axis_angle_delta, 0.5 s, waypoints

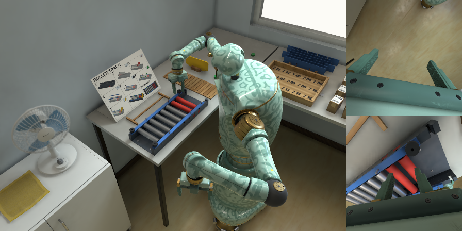R 354 -322 908, 0 22 -98, -92 -38 -8, 46. L 362 443 968, 1 -1 -100, -97 25 -1, 110. Base. Camera 450 1054 1998, -3 -73 -69, -100 8 -5

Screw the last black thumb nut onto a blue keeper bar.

right position: -11.8 -16.0 -0.8; rotation: -0.35 -0.15 0.92 11.8
left position: 0.0 0.0 0.0; rotation: 0.99 0.14 0.00 0.1
base: 0.0 0.0 0.0
